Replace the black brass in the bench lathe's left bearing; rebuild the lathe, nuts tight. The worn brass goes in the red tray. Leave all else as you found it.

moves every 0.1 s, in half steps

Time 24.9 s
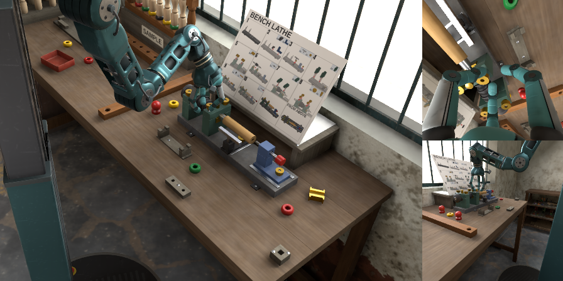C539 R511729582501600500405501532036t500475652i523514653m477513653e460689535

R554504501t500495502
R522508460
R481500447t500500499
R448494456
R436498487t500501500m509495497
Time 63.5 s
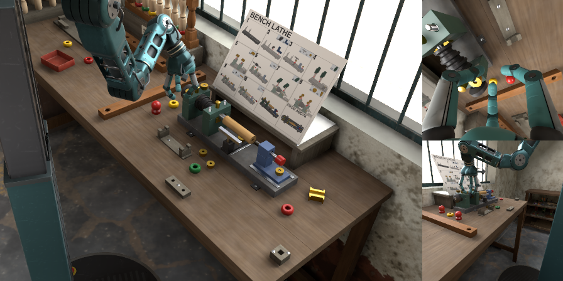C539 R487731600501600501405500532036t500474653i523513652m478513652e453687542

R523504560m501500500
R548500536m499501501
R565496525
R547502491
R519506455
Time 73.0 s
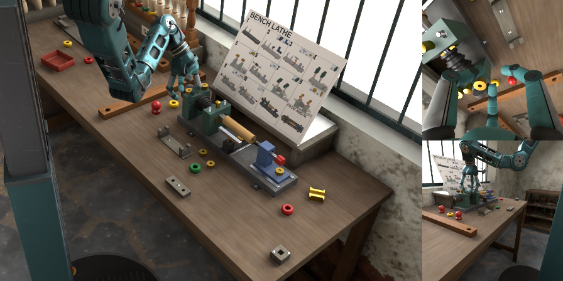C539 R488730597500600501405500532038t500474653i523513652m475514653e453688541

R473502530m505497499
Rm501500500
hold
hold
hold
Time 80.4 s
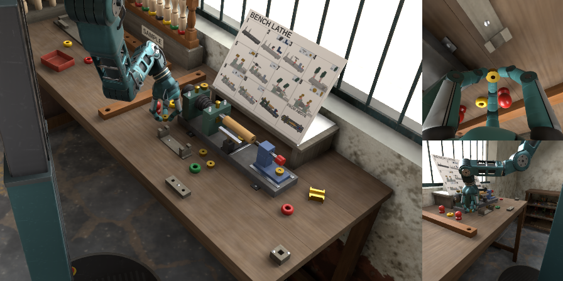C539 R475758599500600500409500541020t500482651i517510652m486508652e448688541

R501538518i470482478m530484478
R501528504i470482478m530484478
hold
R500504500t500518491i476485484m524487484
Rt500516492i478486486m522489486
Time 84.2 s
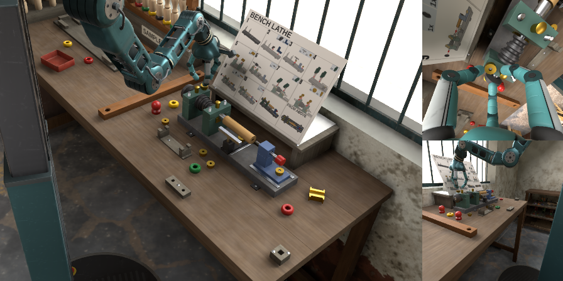C539 R507724614499600500425499434036t500473653i523513652m478513652e463683546

R506500507502496499500
R503500503
hold
hold
hold
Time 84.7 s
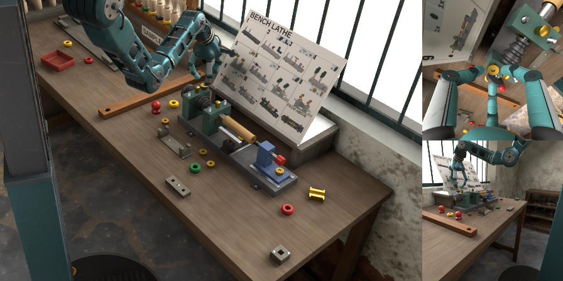C539 R508724615500600500425500433036t500473653i523513652m478513652e464682547

hold
R499516498
R499530498
R499534498
R499528504499500498500
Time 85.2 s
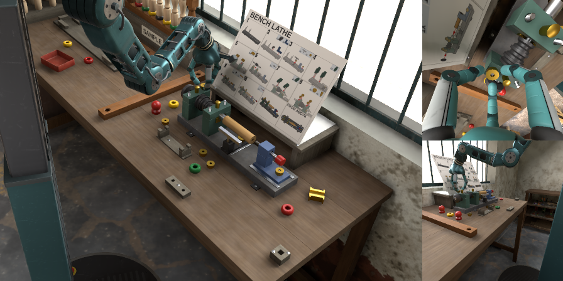C539 R508730615500600500425500434036t500473653i523513652m478513652e464683546

R492516523
R487504541500500500500
R505500540
R528498532i493496499
R548500499i486492497
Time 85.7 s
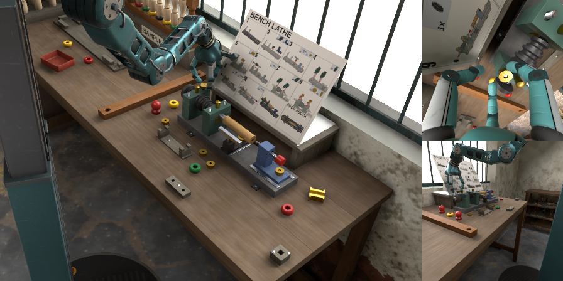C539 R511731621500600499425500434042t500473653i531518654m478513652e466678552

R550500465i485491497
R525502447i492496498
R487498454i499500500
R455502465i503501501
R437504476
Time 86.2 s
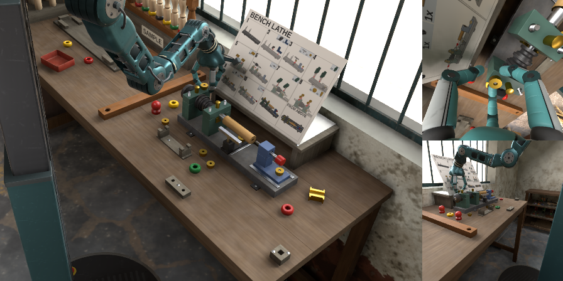C539 R510732614500600500425500434038t500473653i521512652m474515653e465683545

R456496514m507496498
R483498549m503499500
R513502554m501500500
R536504540
R552500502i489494497
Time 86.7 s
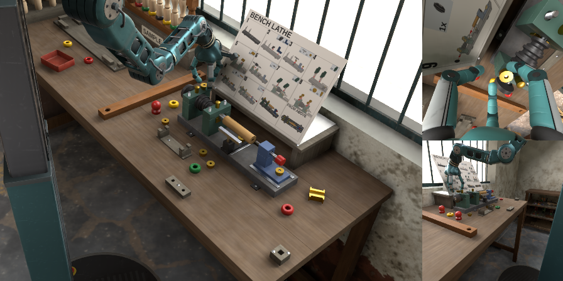C539 R511732621500600499425499434042t500473653i531518655m478513652e466678552

R550500463i486492496
R522498444i494496498
R484496452i499499500
R453502466i501501501
R435506477
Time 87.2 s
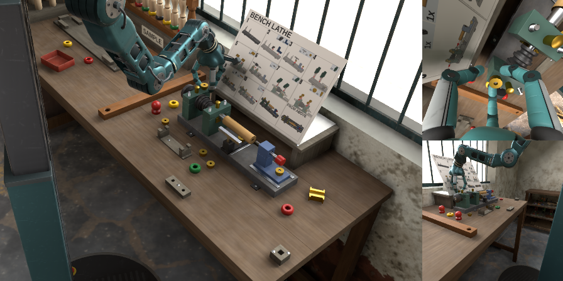C539 R510732614500600500425500434038t500473653i522513653m474515653e465683545

R454498515m507496498
R483496549m502499499
R515502554
R538504539
R552502502i489494497
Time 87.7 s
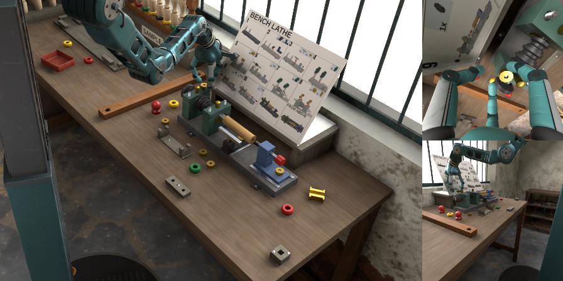C539 R511731621500600499425499434042t500473653i531518655m478513652e466678552

R550500463i486492496
R522498444i494496498
R484496452i499499500
R453502467i501501501
R438504478
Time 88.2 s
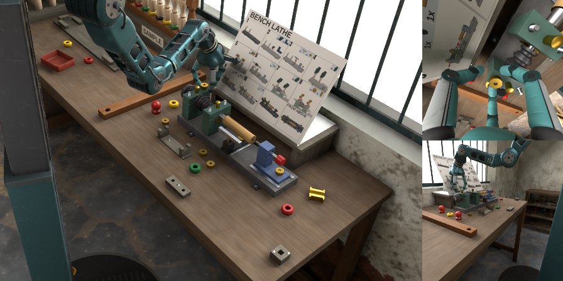C539 R510732614500600500425500434038t500473653i522513653m474515653e465683545

R454496515i501501500m507496498
R482498547m503498500
R515502552m501500500
R538504539
R553502504i489494497
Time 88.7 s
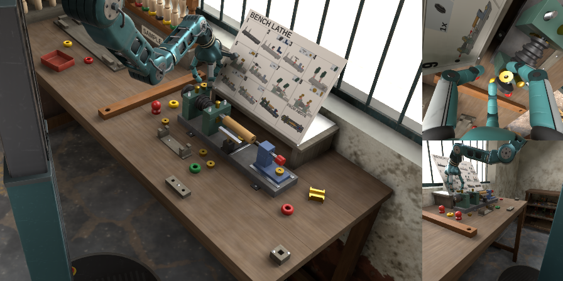C539 R510731621500600499425499434044t500473653i533519655m478513652e466678552

R550500463i486492496
R522498444i494496498
R484496452i499500500
R453502467
R435504477i502501501
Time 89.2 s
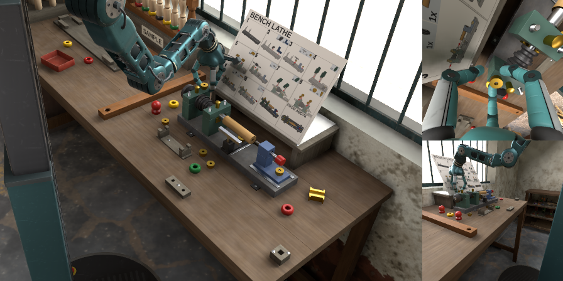C539 R510732614500600500425500434038t500473653i522512652m474515653e465683545

R454498513m506496498
R482496547
R515502554m501500500
R538504539
R552502502i489493498
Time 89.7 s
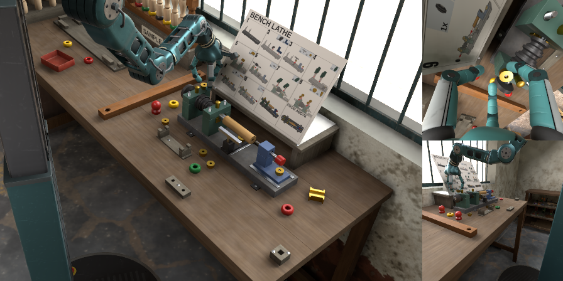C539 R511731621500600499425499434042t500473653i531518654m478513652e466678552

R550500463i486492496
R522498444i493496498
R484496452i499499500
R453502467i502501501
R436506479
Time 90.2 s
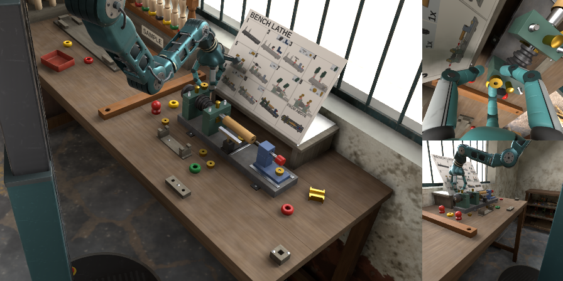C539 R510731614500600500425500434038t500473653i522513652m474515653e465683545

R454498515m507496498
R482496547m502499499
R515502552
R536504540
R544502508i489493497
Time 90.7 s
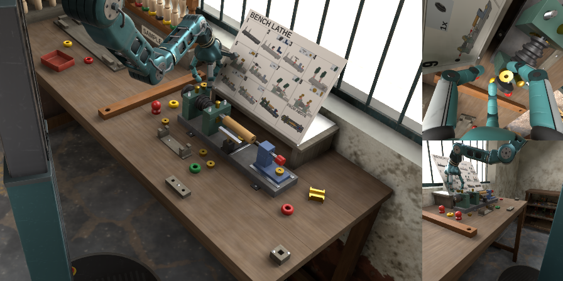C539 R511731621500600499425499434043t500473653i532518655m478513652e466678552

R535500478i485491496
R520498469
Ri499499500
Ri502501501
hold
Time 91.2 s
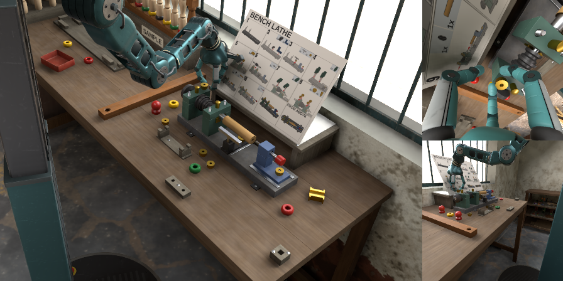C539 R514731617500600500425500434035t500473653i521512652m477513652e468679549

R499502498
R497502476m500500501
R490502457
R467504464
R453504486m507496498
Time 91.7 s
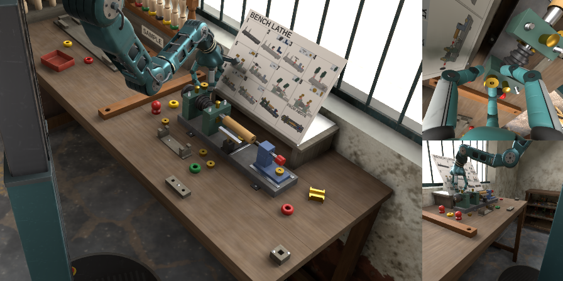C539 R509731613500600500425500434038t500473653i522513653m474515654e465683545

R462498527m507496498
R484500554m502499499
R513502553
R535500536
R552498500i487493497
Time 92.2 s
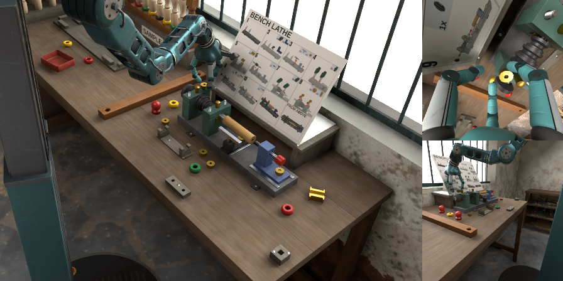C539 R511731621500600499425499434043t500473653i531518655m478513652e466678552

R552500463i484491496
R524500445i493496498
R487498454i499500500
R453502467
R436504479i502501501
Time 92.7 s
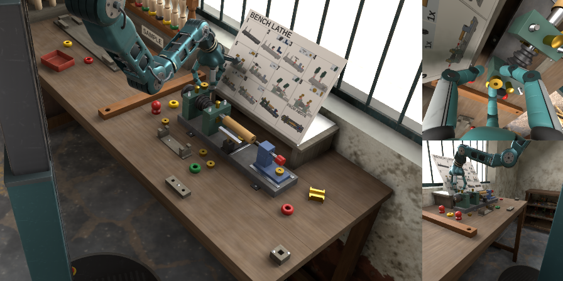C539 R510732614500600500425500434038t500473653i521512652m474515653e465683545

R454496515m507496498
R484496546m502499499
R515502554
R536504540
R552502502i489494497
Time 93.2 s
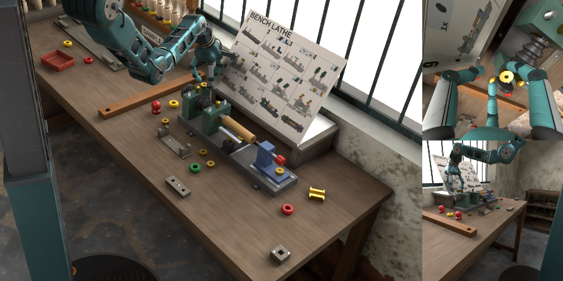C539 R511731621500600499425499434043t500473653i531518655m478513652e466678552

R550500463i485492496
R522498444i493496498
R486498452i499499500
R455504467
R435504477i502501500
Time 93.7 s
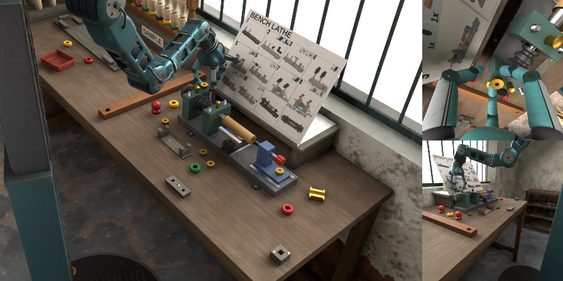C539 R510732615500600500425500434038t500473653i521512652m474515653e465683545

R451496512m506497499
R480496545m502499500
R515502552
R538504539
R553502504i489494498
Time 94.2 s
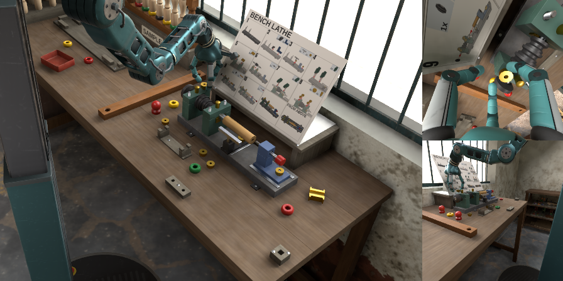C539 R511731621500600499425499434042t500473653i531518654m477513653e466678552

R550502465i486492497
R522498444i493496499
R484496451i499499500
R453502467i502501500
R436506479
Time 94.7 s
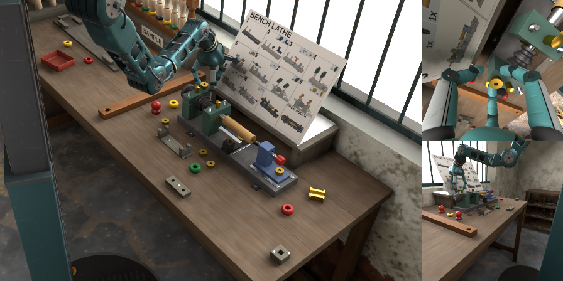C539 R512731615500600500425500434039t500473653i521512652m472516654e465683545

R454496515m506496498
R482496547m502499499
R515502552
R538504539
R552502502i488493498
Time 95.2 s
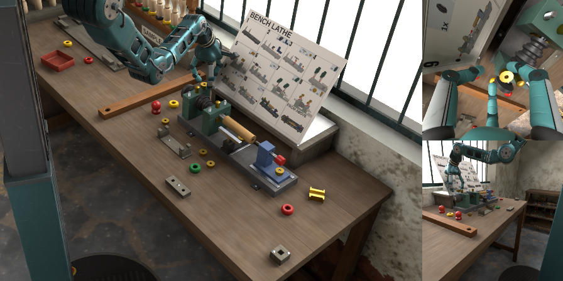C539 R511731621500600499425499434043t500473653i531518654m477513652e466678552

R550500463i485491497
R522498444i493496498
R484496452i499500500
R453502467
R436506479i502501501
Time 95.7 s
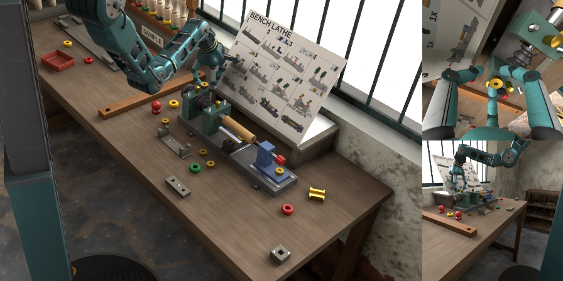C539 R512731615500600500425500434039t500473653i521512652m472516654e465683545

R454498515m506496498
R482496547
R515500554m501500500
R538504539
R552502502i488493497
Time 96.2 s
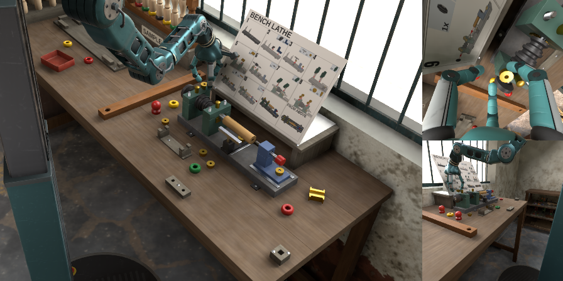C539 R510731621500600499425500434045t500473653i534519655m478513652e466678552

R548500464i485492496
R522498444i494496498
R486496452i499500500
R455502467i502501501
R436504479
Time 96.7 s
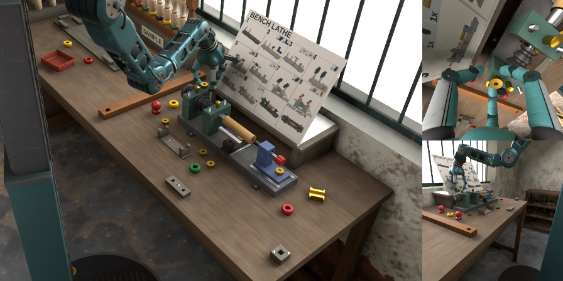C539 R510731614500600500425500434038t500473653i522513652m474515653e465683545

R452498516m507496498
R482498547m503499499
R515502554m501500500
R536502540
R544502508i488493497
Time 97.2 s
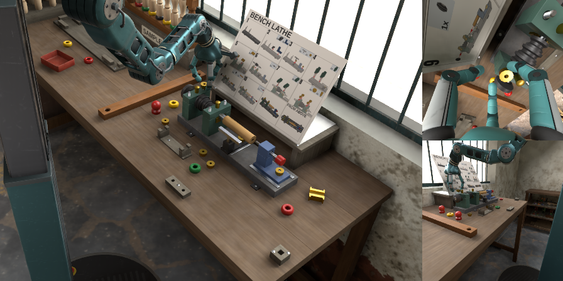C539 R511731621500600499425499434043t500473653i532519655m478513652e466678552

R537500477i485491496
R521498471
Ri499499499
hold
Ri502501501
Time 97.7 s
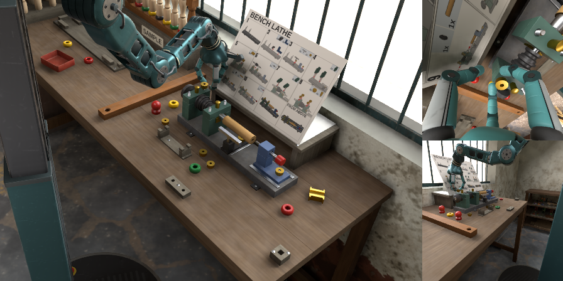C539 R514730618500600500425500434035t500473653i521512652m477513653e468679549

R499502498i502501501
R497502476
R490502457
R469504465
R453502486m507496498
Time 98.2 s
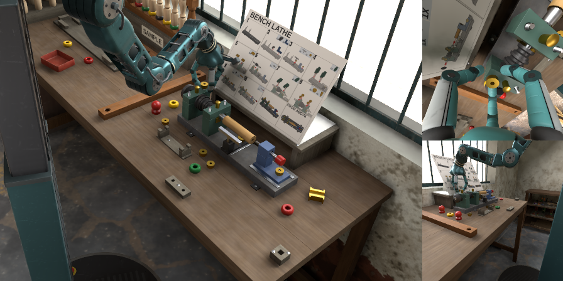C539 R509731613500600500425500434039t500473653i523513653m474515653e465683545

R462498527m507496498
R484500554m502499499
R513502553
R535500536
R552498500i486492497
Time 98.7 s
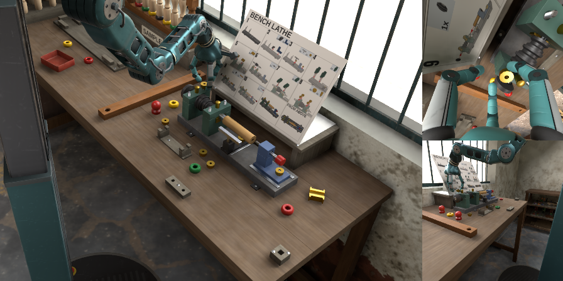C539 R511731621500600499425500434042t500473653i531518655m478513652e466678552

R550500463i484491496
R522500446i493496498
R487498454i499500500
R456504469i502501501
R436508481
